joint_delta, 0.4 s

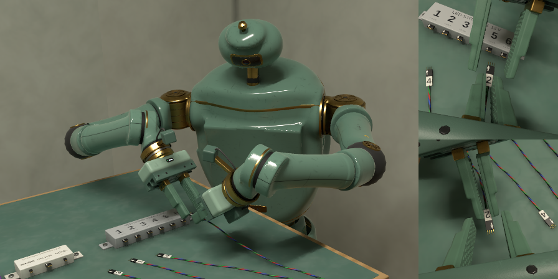R joints 105 36 -69 105 -116 73 -17, 628 -28 68, 31 64 -70, 90 -43 1, 34. L joints 107 16 -69 58 -91 106 -105, 640 -3 60, -32 -70 -64, -91 43 -1, 8. Torso joints 88. Camera 1483 314 483, -91 -31 -28, -32 95 -3

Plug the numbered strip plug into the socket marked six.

R533532518511535538475500 L503491488480501520465492
